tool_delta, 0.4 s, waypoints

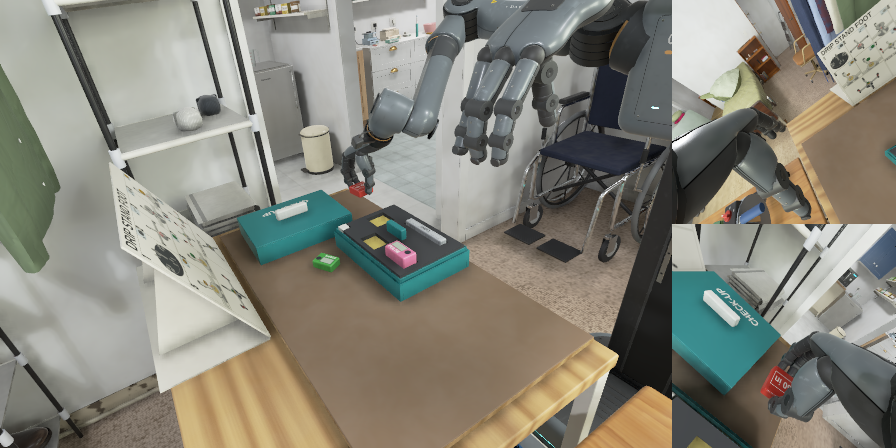R 8 406 874, -1 100 0, -59 -1 81, 39, tips 16 18 123, 26 73 124, 6 73 124, -13 41 58. L 165 143 399, 0 100 0, 86 0 51, 96, tips 17 13 122, 29 -106 123, 6 -107 125, -18 -107 121. Camera 1330, -6 50 86, 99 13 0

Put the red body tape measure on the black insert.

R527419502500500509485t501517497i499492498m500491497r500501499
